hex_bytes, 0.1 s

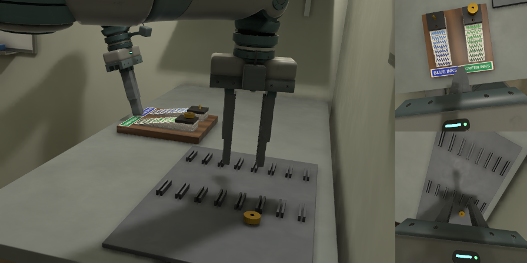R 91 252 673, 0 100 1, 100 0 -3, 44. L -142 303 1119, 28 96 -7, -26 0 -97, 0. Base. Camera 338, 2 30 95, 100 -6 0

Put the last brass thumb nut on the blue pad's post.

7038008417FE7F5740A74800800800800800800FFF800800800
